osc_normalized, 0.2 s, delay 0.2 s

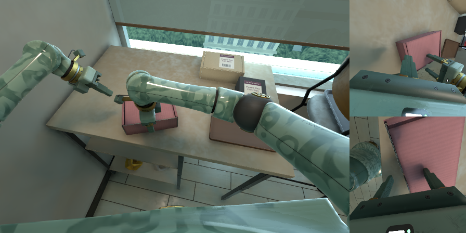R 456 65 80, 16 1 -99, 98 7 16, 80. L 545 218 146, 11 -53 -84, -33 -82 47, 0. Base. Camera 112 -5 582, 57 -4 -82, -7 -100 0

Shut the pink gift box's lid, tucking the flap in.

[-0.001, -0.012, 0.106, 0.000, 0.000, 0.000, -0.45, 0.000, 0.000, 0.000, 0.000, 0.000, 0.000, 1.00, 0.000, 0.000, 0.000]
